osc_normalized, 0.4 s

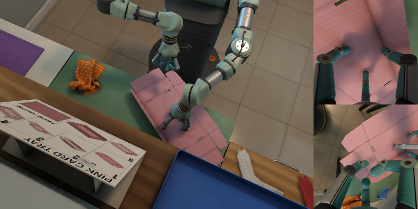R 477 -47 95, 39 9 -92, 92 -15 37, 10, tips 0 0 147, 17 10 108, -16 10 108. L 706 48 26, 24 -20 -95, 74 -60 31, 83, tips 0 50 147, 43 -25 147, -43 -25 147. Base. Camera 1122 56 1191, -38 -8 -92, -28 96 3

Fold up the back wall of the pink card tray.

[-0.052, 0.219, -0.069, 0.064, -0.010, -0.170, 0.86, 0.000, 0.000, 0.000, 0.000, 0.000, 0.000, 0.000, 0.000, 0.000, 0.000, 0.000, 0.000, 0.001, -0.001, -0.006, -0.26, 0.000, 0.000, 0.000, 0.000, 0.000, 0.000, 0.000, 0.000, 0.000, 0.000, 0.000, 0.000]
